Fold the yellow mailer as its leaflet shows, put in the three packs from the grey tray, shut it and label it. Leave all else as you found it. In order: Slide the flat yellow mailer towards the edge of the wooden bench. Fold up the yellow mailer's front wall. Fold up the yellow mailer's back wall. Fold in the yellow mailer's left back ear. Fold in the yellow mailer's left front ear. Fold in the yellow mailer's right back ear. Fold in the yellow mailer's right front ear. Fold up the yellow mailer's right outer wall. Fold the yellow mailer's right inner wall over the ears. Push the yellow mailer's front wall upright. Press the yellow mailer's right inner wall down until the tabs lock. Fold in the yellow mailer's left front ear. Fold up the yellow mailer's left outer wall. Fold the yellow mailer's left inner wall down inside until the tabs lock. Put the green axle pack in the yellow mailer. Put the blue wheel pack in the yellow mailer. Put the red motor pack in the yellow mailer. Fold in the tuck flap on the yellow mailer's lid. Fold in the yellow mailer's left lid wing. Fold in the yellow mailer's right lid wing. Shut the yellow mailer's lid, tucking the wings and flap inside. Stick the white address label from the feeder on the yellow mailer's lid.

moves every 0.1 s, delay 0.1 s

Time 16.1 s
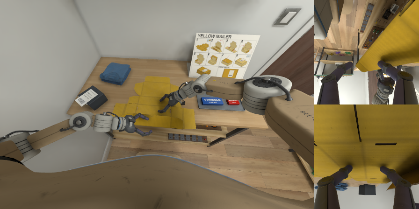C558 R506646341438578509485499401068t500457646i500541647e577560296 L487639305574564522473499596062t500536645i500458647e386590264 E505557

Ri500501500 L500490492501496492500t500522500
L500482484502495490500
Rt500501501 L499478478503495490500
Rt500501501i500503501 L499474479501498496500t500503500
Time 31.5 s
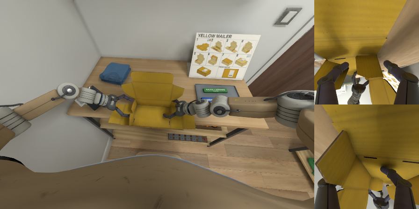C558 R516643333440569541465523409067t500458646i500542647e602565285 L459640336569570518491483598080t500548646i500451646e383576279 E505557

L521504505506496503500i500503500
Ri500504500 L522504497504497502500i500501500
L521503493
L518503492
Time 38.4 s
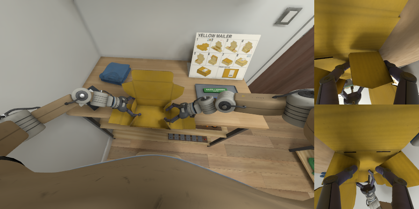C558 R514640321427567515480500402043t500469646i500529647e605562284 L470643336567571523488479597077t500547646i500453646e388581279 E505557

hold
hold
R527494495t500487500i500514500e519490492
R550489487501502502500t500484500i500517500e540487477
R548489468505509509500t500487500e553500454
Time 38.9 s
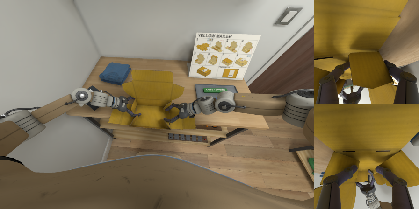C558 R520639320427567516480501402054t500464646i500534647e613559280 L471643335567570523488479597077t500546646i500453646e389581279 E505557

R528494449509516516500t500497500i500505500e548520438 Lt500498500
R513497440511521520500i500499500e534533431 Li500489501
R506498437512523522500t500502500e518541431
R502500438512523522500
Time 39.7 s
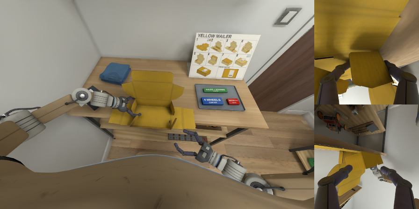C558 R530642284427520565434504425069t500457646i500542647e616590237 L470643336567571523488479597076t500547646i500454646e388581280 E505557

R494532538501501501500
R500509533500494497500
R504492514499487495500 Li500488501
R507482503499483494500e527469530
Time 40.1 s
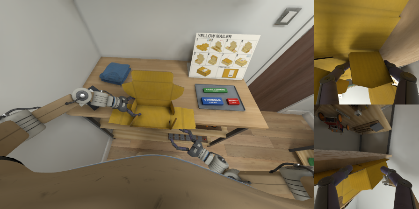C558 R529653295424518563437505423069t500457646i500542647e613592243 L471643336567570523488479597076t500546646i500454646e389581279 E505557

R507481503500482493500
R507484507502482491500
R505487511505483490500
R503487514506483489500
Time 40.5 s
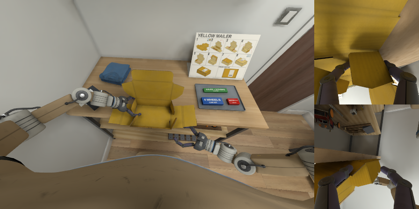C558 R531647296414527544458511410067t500459646i500542647e621579254 L470643336567570523488479597077t500546646i500453647e388581279 E505557

R502488515506483489500 Li500494500
R502488515506482489500 Lt500494500i500507500
R502488515507483489500t500497500 Lt500488500i500516499
R498489517510486491500 Lt500486499i500520498
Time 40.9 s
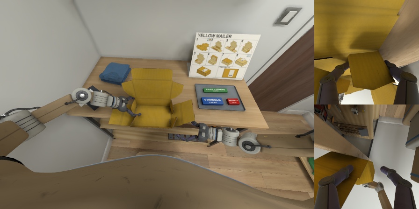C558 R533643302411537526482524404067t500459646i500542647e622569264 L470643336567570523488480597075t500546646i500455646e388581279 E505557

R493490519512489495500 Lt500491500i500513500
R491490520513490497500t500497500 Lt500493499
R490490520514491498500 Lt500496500i500499501
R486491519518494502500 Lt500497500i500497501
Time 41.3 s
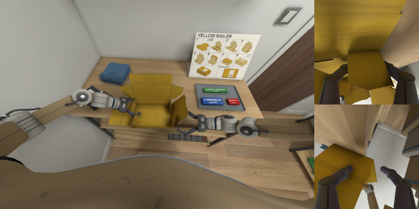C558 R531640310410540519499540408068t500458646i500542647e619566271 L470644335567571524488478597057t500541646i500467645e388582278 E505557

R482492517522496506500t500497501 Lt500498500i500495501
R486492511525497506500 Lt500499500i500494502
R490490507526498505500t500495501 Li500493502
R493490505527498504500 L500505497t500499500
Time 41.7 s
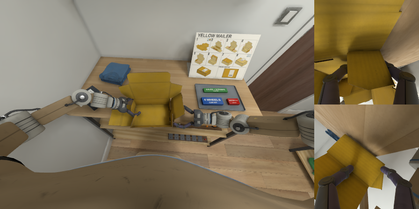C558 R527637316407529524500565424065t500461646i500542647e615571271 L470644335567570524487479597058t500542646i500467644e387582278 E505557

R493490504528498503500t500492501e489513499 Li500492502
R494490505528500501500t500490501e490511500 Lt500499500
R496489506527502500500t500488501
R497489506528504499500t500485500 Li500491503
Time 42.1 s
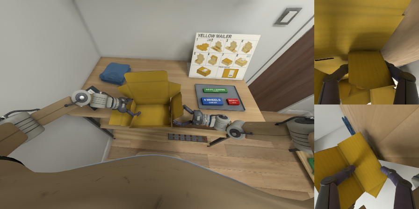C558 R526634318407516532499588453061t500465646i500542647e612576270 L470644335569568524486480597059t500543646i500467644e388582278 E505557

R497489506528504499500t500483500
R496490505528504499500t500483500
R497489506526504498500t500481500
R495489506517504493500t500480500
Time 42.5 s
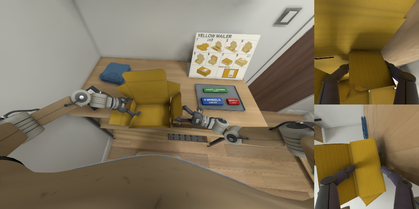C558 R526632321409505541500599489062t500464645i500542647e609581267 L470643335570567523485481597060t500543646i500467644e388582278 E505557

R493491505507503487500t500479500
R492495503500503483500
R492497501499503482500t500511500i500485498e512473512
R493498501499502482500t500531498i500466492e510479507
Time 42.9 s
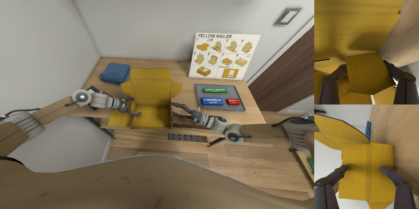C558 R523629323413517545519598498082t500444645i500542647e613571272 L470644335568570524487479597064t500543646i500463645e388582278 E505557

R493499502499502482500t500544493i500451482e507481507
R492498502499502482500t500535492i500465488e501482511
R491499501499502482500t500513497i500492499e497482514
R491502501498501481500t500488505i500528512
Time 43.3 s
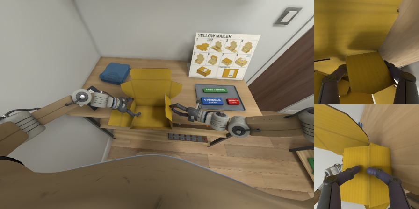C558 R521629325421538548542591497000t500484640i500500634e615564276 L470644335567570524488479597064t500544646i500463645e388581279 E505557

R492505502498502480500t500468507i500542512
R491505502499502480500t500464505i500546510
R490508502499502481500t500471500i500550508
R493509501499501487500t500483498i500555507
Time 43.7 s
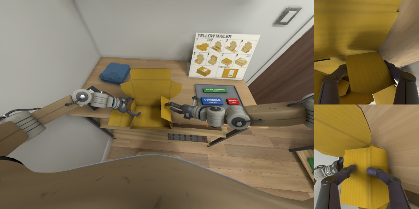C558 R519629326435557550564577495040t500453647i500509637e610557284 L470644336567571524488479597064t500544646i500464645e388582279 E505557

Rt500503500i500560507
Rt500512500i500565504
Rt500513501i500568502
R498513500499500499500i500569500
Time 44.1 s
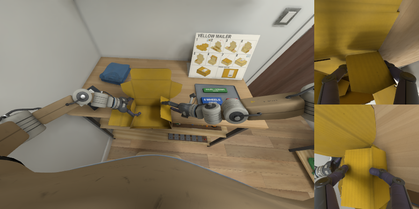C558 R518628327440562550569572494047t500453646i500516637e609555286 L470644336567571524488479597064t500544646i500464645e388582280 E505557

Rt500503500i500568499
Rt500503500i500507499
Rt500503500i500472505
Ri500465507
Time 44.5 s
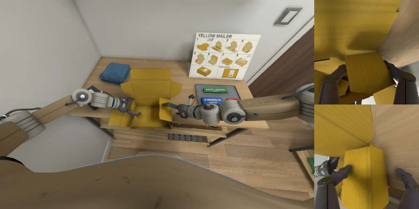C558 R518631326440563550570572494100t500456646i500573641e608556285 L471644335567570524488479597063t500543646i500463645e388581279 E505557

Rt500503500
Ri500489501
Rt500505500i500495500
Rt500504500
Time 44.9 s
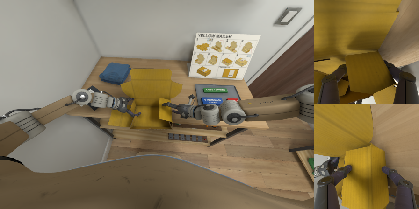C558 R518631326440563550569572494071t500456646i500544647e608557285 L471644335567570524488479597063t500543646i500463645e388581279 E505557

hold
hold
Rt500504499
hold
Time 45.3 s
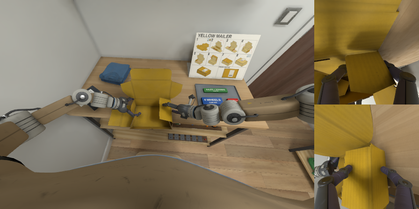C558 R518631326440563550569572494069t500457646i500542646e608557285 L471644335567570524488479597063t500543646i500463645e388581279 E505557

Rt500504500
hold
hold
L500505500t500501501i500493502
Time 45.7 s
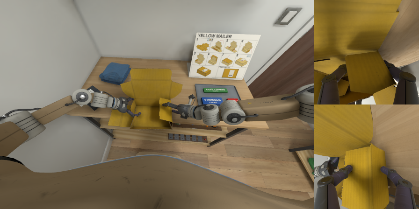C558 R518631326440562550569572494068t500457646i500542646e608557285 L471644335567570524488479597063t500543646i500463645e388581279 E505557

L500504502t500507501i500487502
L500504503t500513501i500481502
L500504504t500513500i500481502
L501504504t500511499i500479501
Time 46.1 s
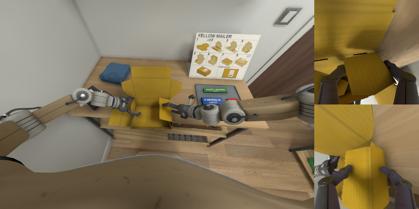C558 R518631326440563550569572494068t500457646i500542646e608557285 L470644337567570523488479597080t500554647i500458646e389581280 E505557

L501504504t500507498i500478500
L501504503t500506498i500477499
L501503502i500477499
L501501500t500503499i500477499
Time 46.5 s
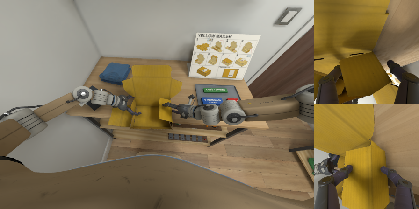C558 R518631326440563550570572494068t500458646i500542646e608557285 L470643339567570523487480597093t500560646i500450646e390581281 E505557

L501498498i500477498
L492496494500504499500i500476497
L479496489497507495500
L467495491495508493500i500485496
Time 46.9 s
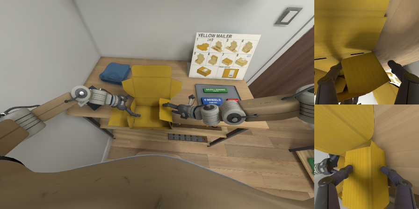C558 R518631326440563550569572494068t500458646i500542646e608557284 L466642337571568519490483598115t500561645i500429645e387579279 E505557

Rt500503500 L463496492493507492500t500486502i500519504
L466496489493506492500t500496501i500505502
L473496481493506492500i500515502
L491502473494506493500t500491501i500518503
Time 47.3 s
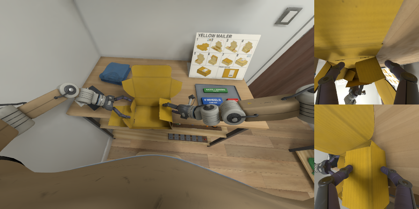C558 R518631326440563550570572494068t500458646i500542646e608557284 L453641332579560506498494600102t500555646i500437647e383575279 E505557

Rt500502500 L510509469495505494500t500474499i500541500
L517510475496503496500t500462495i500554493
L510504488i500545489
Lt500521500i500476498
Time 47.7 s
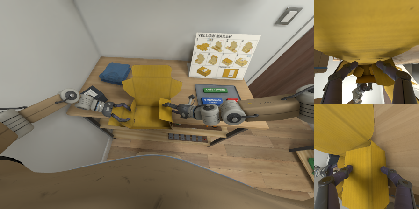C558 R518631326440563550570572494068t500458646i500542646e608557285 L456644323583556499502499600017t500521643i500487644e383577277 E505557

Lt500536503i500454502
Li500451502
Li500468496
Lt500507499i500491499
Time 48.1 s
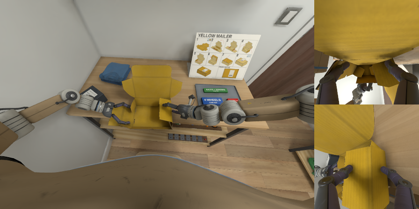C558 R518631326440563550570572494068t500458646i500542646e608557285 L457644323583556499502499600097t500556646i500442646e383577277 E505557

Lt500516497i500486498
Rt500501500 Lt500530491i500474493
Lt500537483i500463485
Lt500528485i500467484
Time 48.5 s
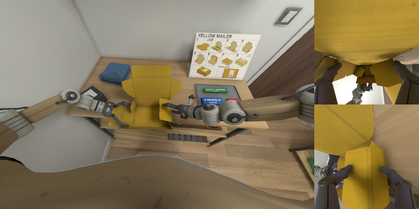C558 R518631326440563550570572494068t500457646i500542646e608557285 L457644323583556499502499600126t500585639i500418641e383577277 E505557

Lt500516489i500480487
Lt500507494i500490492
Lt500503497i500494495
Li500496496
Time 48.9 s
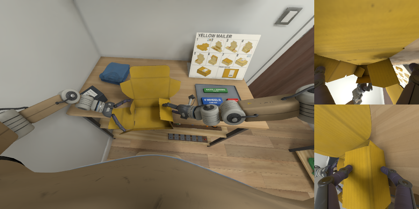C558 R518631326440563550570572494069t500457646i500542646e608557285 L457644323583556499502499600126t500601627i500398629e383577277 E505557

Rt500502500 Li500497497
hold
Li500500499
L500499499i500500499
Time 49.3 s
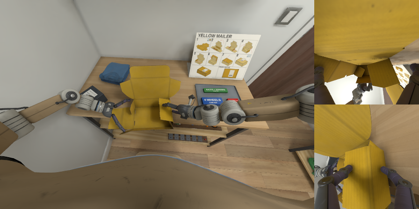C558 R518631326440563550570572494069t500457646i500542646e608557285 L457644323583556499502499600126t500601626i500398629e383577277 E505557

Rt500503500 L496498503i500499500
L491497506500499500500i500497498
L484496509500498500500
L480496509
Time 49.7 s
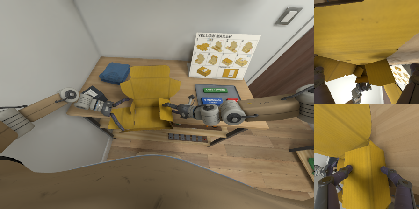C558 R518631326440563550570572494069t500457646i500542646e608557285 L453644325583556500501499600126t500601626i500397629e383576278 E505557

L480495505500498500500
L482496500
L487497489501498501500
L491498483
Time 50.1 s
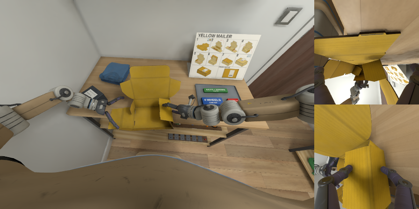C558 R518631326440563550570572494068t500457646i500542646e608557284 L445643326583556502498499600126t500602626i500397628e380574276 E505557

L496498486500499500500
L499498494
hold
hold
hold
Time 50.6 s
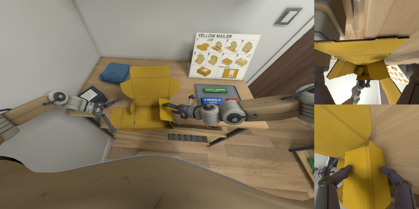C558 R518631326440563550570572494068t500457646i500542646e608557285 L444643322583556503497499600126t500602626i500397628e377573273 E505557

L507500487501499500500
L513502478
L520503484503498500500
L523502501505498500500
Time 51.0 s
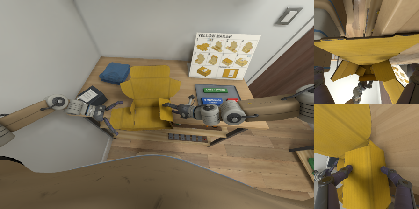C558 R518631326440563550570572494068t500457646i500542646e608557285 L448644317583556505496497600126t500602626i500397628e375575268 E505557

L516499516501497500500
L505495525496497500500
L502492527493495500500
L506492526493494500500
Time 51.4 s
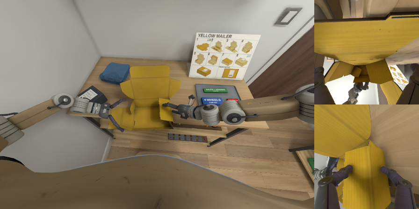C558 R518631326440563549570572494068t500457646i500542646e608557285 L452643326582556507491501600126t500602626i500397628e380577273 E505557

L510494521495493500500
L513495518496492500500
L515495512497492501500
L517496508498492501500i500501501
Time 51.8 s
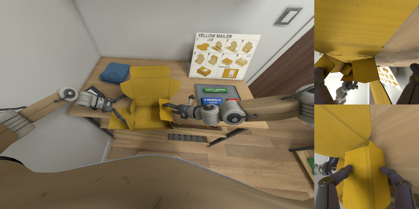C558 R518631326440563550570572494068t500457646i500542646e608557284 L457641334581557512481507598126t500602626i500397628e384578277 E505557

L518497502499493501500
L517498499500494501500i500502501
L512498499500496500500i500502502
L505499499500498500500
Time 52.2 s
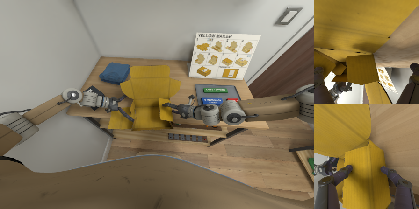C558 R518631326440563550570572494068t500457646i500542646e608557285 L463641335580558517473508596126t500602626i500398629e385581275 E505557

L501499499
hold
L499498499
L491499499500504500500i500501500
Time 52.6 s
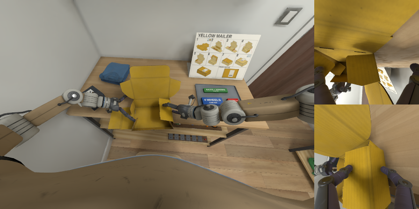C558 R518631326440563550570572494068t500457646i500542646e608557285 L463641335580558518473508596126t500602626i500398629e385581275 E505557

L483500497501507499500
L481502489504511499500
L485504478506513499500
L495505469506512500500i500498499
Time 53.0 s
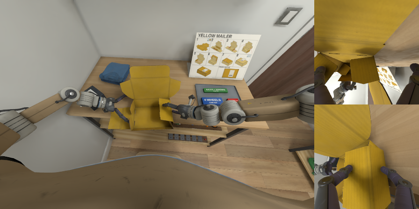C558 R518631326440563550570572494068t500457646i500542646e608557284 L456642330582556509486504599126t500602626i500400630e383578276 E505557

L506505466505509500500
L518503473503506500500
L525502483
L527500493
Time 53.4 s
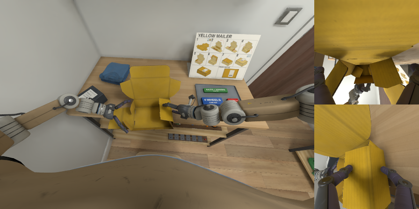C558 R518631326440563550570572494068t500457646i500542646e608557285 L462644320583556504495499600126t500602626i500398629e382580272 E505557

L523499497
L513498500
L505498500
hold
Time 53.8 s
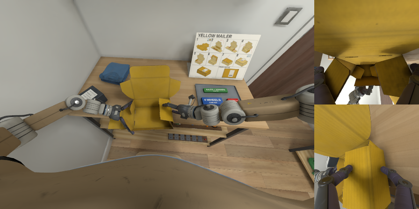C558 R518631326440563550570572494068t500457646i500542646e608557285 L468644320583556504496499600126t500602626i500397628e384582273 E505557

Li500501500
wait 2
L501498499
hold
Li500498498
hold
Li500497498
hold
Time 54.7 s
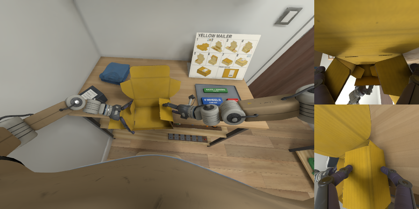C558 R518631326440563550570572493068t500457646i500542646e608557285 L468644320583556504496499600126t500602626i500399630e384582273 E505557

L501498500t500488510i500500499
L501497500i500501501
L501497501t500488510
L500497500t500495502i500515510
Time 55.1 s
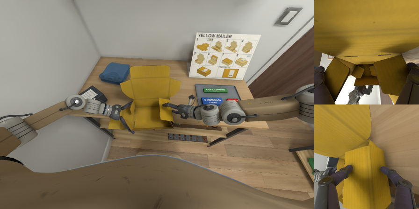C558 R518631326440563550570572493067t500458646i500542646e608557284 L468644320583556504495499600126t500594633i500398629e384582273 E505557

L500496500t500486506i500536519
L500496500t500476509i500553522
L500497501t500477509
L500500500t500467512i500550510
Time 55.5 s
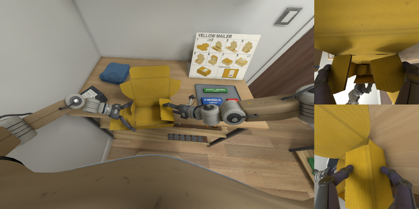C558 R518632326440563550570571493067t500459646i500543646e608557285 L467643321583556504496500600126t500583638i500418641e384581274 E505557

R497503502501496495500t500500501 L500502500501500501500t500469510i500549507
R494510510502490487500t500499500 L501503500t500469510i500549507
R494511513502490485500 L501504500t500468509i500549507
R497506509501494491500t500498500i500498500
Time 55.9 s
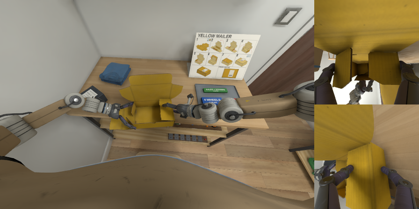C558 R517634329443568546577564501068t500459646i500544646e602554289 L467643321583556504496500600126t500580641i500420642e384581274 E505557

hold
R500500500i500497501
Ri500497501
R501501503501499496500t500507500i500490500
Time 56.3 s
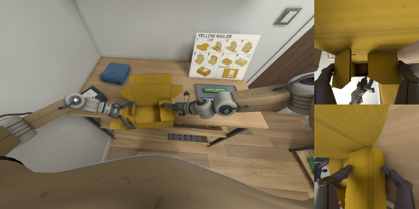C558 R517635330445571545580560504070t500457646i500543646e601553290 L467642321583556505495499600126t500579642i500419641e384581274 E505557

R503503508502497490500
R503505511503498486500t500507499i500492499
R503507510504500485500t500509499i500493499 Lt500477507i500541509
R502507506504501487500t500510499i500495499 Lt500482506i500533509
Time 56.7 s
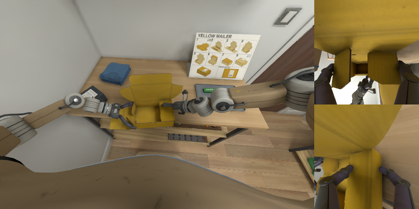C558 R518637333454576545587549508059t500460646i500536646e595550294 L467643322583556505495499600126t500579642i500418641e384581274 E505557

R502506505504501488500i500493499 Lt500486505i500528508
R502506504504502489500t500508500i500493500 Lt500488504i500524508
R501505503504502490500i500494500 Lt500484506i500529509
R502505502504501489500t500507500i500495500 Lt500471508i500548509
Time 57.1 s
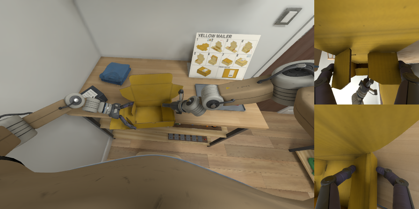C558 R518640335467580550594534508044t500468646i500529645e587550296 L467643321583556504495499600126t500580642i500418641e384581274 E505557

R501503502504501486500t500507499i500494499 Lt500470508i500551508
R501501501504501485500t500508499i500493499 Lt500466508i500555508
R501499501504501486500t500509498i500491498
R501499501503501487500t500509498i500491498 Li500555508
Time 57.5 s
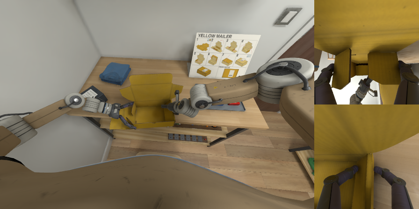C558 R519641336482582555598516509033t500473645i500523645e576550298 L467643321583556504495499600126t500579642i500418641e384581274 E505557

R501499501503501488500t500509498i500490497 Li500556508
R502500501503500490500t500509498i500489497
R502501501503500495500t500509498i500488497
R503502501503500499500t500509498i500487496
